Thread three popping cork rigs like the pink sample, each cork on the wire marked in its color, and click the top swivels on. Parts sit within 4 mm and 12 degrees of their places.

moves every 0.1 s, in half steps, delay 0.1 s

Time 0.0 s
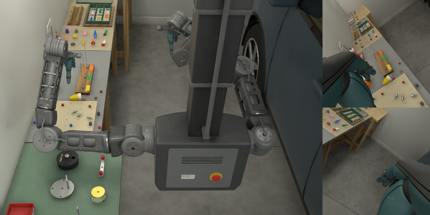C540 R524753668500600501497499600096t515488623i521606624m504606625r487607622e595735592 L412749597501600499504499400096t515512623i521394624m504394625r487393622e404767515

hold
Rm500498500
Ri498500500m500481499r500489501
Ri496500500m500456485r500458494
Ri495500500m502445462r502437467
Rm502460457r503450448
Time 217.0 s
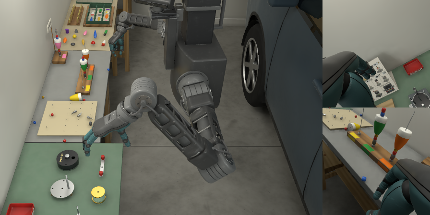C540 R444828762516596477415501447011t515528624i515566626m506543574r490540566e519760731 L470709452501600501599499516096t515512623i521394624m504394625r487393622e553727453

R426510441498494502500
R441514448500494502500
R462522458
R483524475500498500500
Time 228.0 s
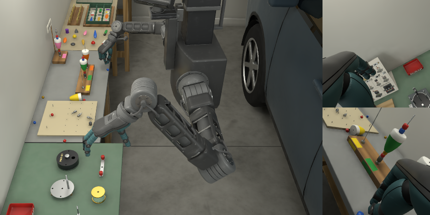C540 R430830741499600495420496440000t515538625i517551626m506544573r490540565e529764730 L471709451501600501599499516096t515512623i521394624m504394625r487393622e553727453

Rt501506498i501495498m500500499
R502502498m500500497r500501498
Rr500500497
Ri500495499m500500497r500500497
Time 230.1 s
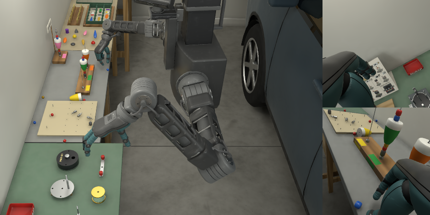C540 R428834747519596480428500431011t515528624i515565625m506544574r490540566e502763726 L470709452501600501599499516096t515512623i521394624m504394625r487393622e553727453

R509508484500502500500
R516520477500506500500
R518526474500510500500
R517528481500508500500
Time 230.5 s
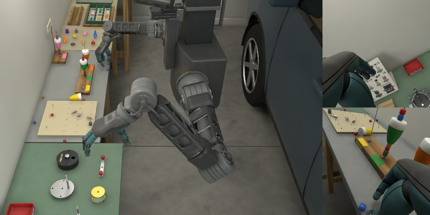C540 R429836744519596480427500432011t515528624i515565625m506544574r490540566e507764727 L470709452500600501599499516096t515512623i521394624m504394625r487393622e553727453

R508524490500506500500
R502516498
R500510500
hold
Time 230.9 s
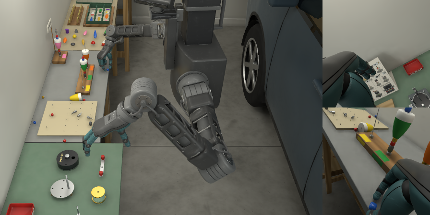C540 R431841742518596479424501436011t515528624i515565625m506544574r490540566e511766728 L470709451500600501599499516096t515512623i521394624m504394625r487393622e553727453

hold
hold
Rt500505500i500495500
R500502500
Rt500505500i500495500
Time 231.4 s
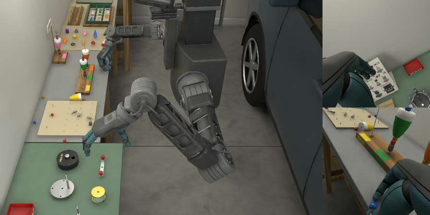C540 R431842742518596479424500436008t515531624i515563626m506544574r490540566e511766727 L470709452501600501599499516096t515512623i521394624m504394625r487393622e553727453

Rt500504500i501494500
Rt500504500i501494500
Rt500500499i500496500
Rt501503499i501495498m500500499r500500499
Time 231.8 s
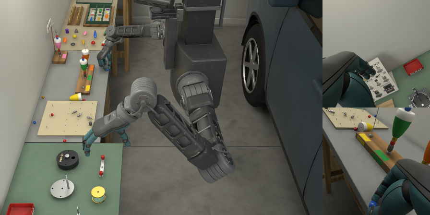C540 R431842742518596479424500436003t515534625i516559627m506544574r490540566e510766727 L470709452500600501599499516096t515512623i521394624m504394625r487393622e553727453

R502502500500500500500m500500497r500500497
R502502500t501507499i501495498
Rt500506499m500500497r500500497
hold
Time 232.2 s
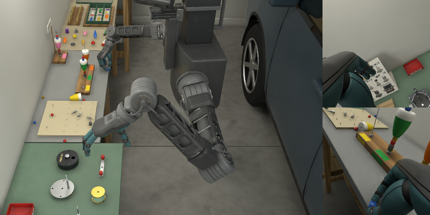C540 R431842742518596479424500436002t515534625i516558626m507544571r490540563e511766727 L470709452501600501599499516096t515512623i521394624m504394625r487393622e553727453

hold
R498494500t501507498i501494499m500500499r500501499
R498486500500500502500t501508498m500500498r500501498
R496472501505500505500i501493498m500500497
R496464501512500510500r500500498
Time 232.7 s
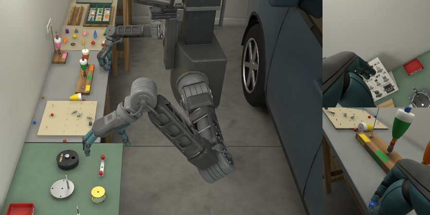C540 R431841742517596479424500436002t515534624i516558626m507544569r490541561e511765728 L470709451500600501599499516096t515512623i521394624m504394625r487393622e553727453

R495456497519498517500
R495454493525498524500
R492452491527498527500
R494454489527498527500
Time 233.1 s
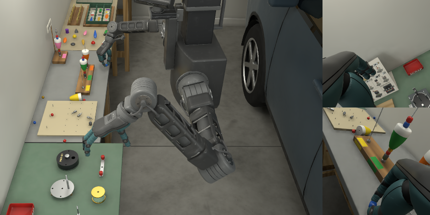C540 R429832742506599492424499435002t515535625i516558626m507544567r490541559e522759732 L470709452500600501599499516096t515512623i521394624m504394625r487393622e553727453

R494454487527498525500
R492456487527498525500e554496496
R489456486527498525500
R487456484529496527500
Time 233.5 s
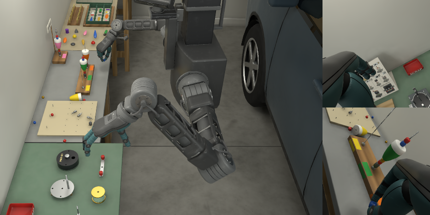C540 R427822740487598512425498434002t515534625i516558626m507544567r490541559e535758732 L470709451500600501599499516096t515512623i521394624m504394625r487393622e553727453

R487458482529496527500e539524483
R485460483527498525500e534534477
R483460483527498525500
R483460485527498527500
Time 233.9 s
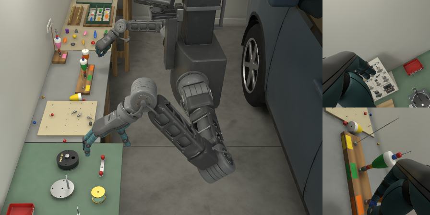C540 R424813737468590531427498432002t515534625i516558626m507544567r490541559e543761729 L470709452500600501599499516096t515512623i521394624m504394625r487393622e553728453

R483462485529498527500
R483464485529498525500
R481464483527496525500
R479464486527496525500
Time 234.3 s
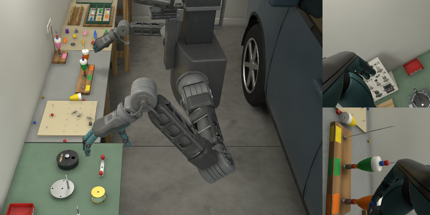C540 R419804735452574547428498430002t515534625i516558626m507544567r490541559e548765726 L470709452501600501599499516096t515512623i521394624m504394625r487393622e553727453

R479466486529498527500
R477466488529498527500
R472470491527498525500
R469474500527496525500
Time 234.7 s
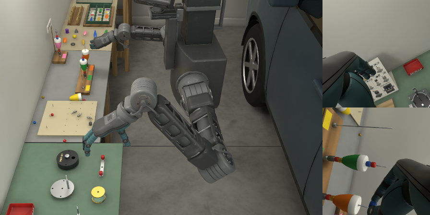C540 R414796732439552559430499428002t515534625i516558626m507544567r490541559e550771721 L470709451501600501599499516096t515512623i521394624m504394625r487393622e553727453

R471486507522498522500
R478496512517498517500
R484500511512500510500
R490500510509500506500
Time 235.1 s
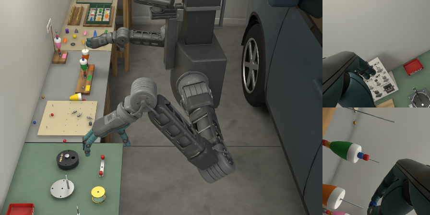C540 R408792733431532565431499427002t515534625i516558626m507544567r490541559e547777718 L470709451501600501599499516096t515512623i521394624m504394625r487393622e553727453

hold
hold
R500500500
hold
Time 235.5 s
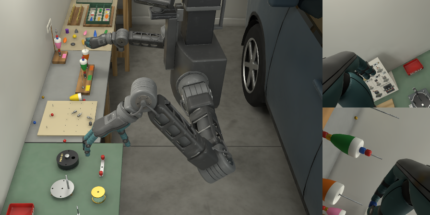C540 R407792735430527566431500427002t515534625i516558626m507544567r490541559e546779717 L470709452501600501599499516096t515512623i521394624m504394625r487393622e553727453

R498500500t502508498m500500499r500501499
R493500505
R485502509
R478504514
R475508517
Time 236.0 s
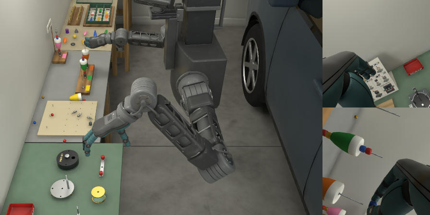C540 R405792735430527566431500427002t516535625i516558626m507544566r490542558e545778718 L470709452501600501599499516096t515512623i521394624m504394625r487393622e553727453

R482506512
R491508506
R498510500
R500510500
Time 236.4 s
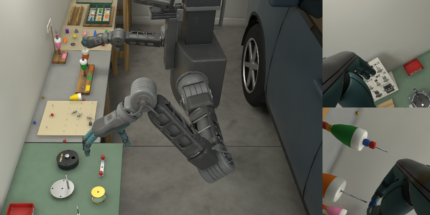C540 R402793738430527566431500427002t516535625i516558626m507544566r490542558e541777720 L470709452501600501599499516096t515512623i521394624m504394625r487393622e553727453

R500508500
R500508500
Ri501492498
Rt503509497i501491497m500500499
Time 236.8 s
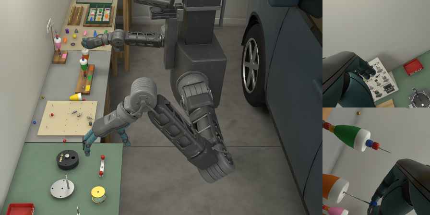C540 R401794738430527566431500427001t515535624i516558626m507544566r490542558e541778719 L470709452500600501599499516096t515512623i521394624m504394625r487393622e553727453

Rt503511497i501489497m500500498r500500499
Rt504512496i502488496r500501498
Rt504514496i502486495m500501498
R502498500
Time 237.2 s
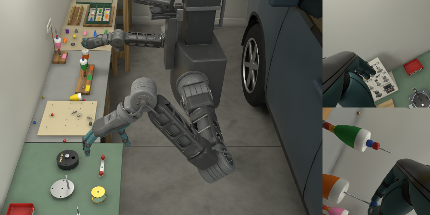C540 R401795738430527566431500427001t514535624i516558626m507544565r490542557e541778719 L470709452500600501599499516096t515512623i521394624m504394625r487393622e553727453

R502494500r500500499
R504494499m500500499
R504496499t502510497i502490497
R504502499t501507498i501494498
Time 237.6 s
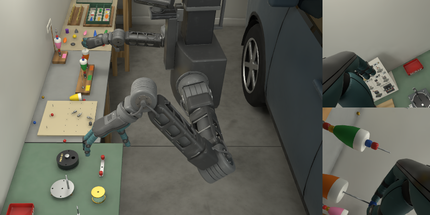C540 R402794738430527566431500427002t516535625i516558626m507545563r490543556e541778719 L470709452501600501599499516096t515512623i521394624m504394625r487393622e553727453

R502506500t500507498m500499501r500500501
R500508500m500499502r500499502
R500506500m500499502
R500504500
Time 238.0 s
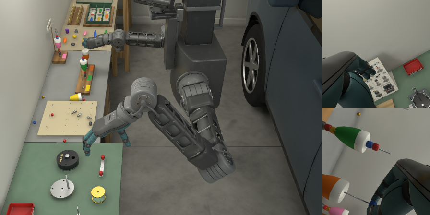C540 R402795738430528566431500427002t516535625i516558626m507544564r490543557e542778719 L470709452501600501599499516096t515512623i521394624m504394625r487393622e553727453

hold
hold
hold
R500502500
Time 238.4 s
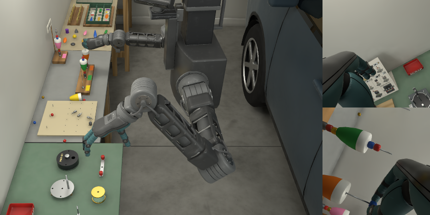C540 R402795738430527566431500427001t516535625i516559626m507544565r490542558e542778719 L470709452501600501599499516096t515512623i521394624m504394625r487393622e553727453

R500506500
R500508500
R498508500
hold
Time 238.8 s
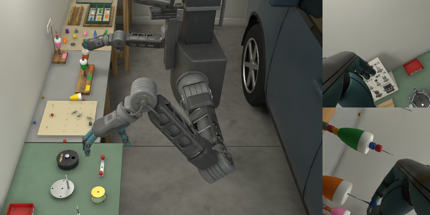C540 R402796738430527566431500427001t516535625i516559626m507544565r490542558e542778719 L470709452501600501599499516096t515512623i521394624m504394625r487393622e553727453

hold
R500500500
hold
R500502500
R500512500
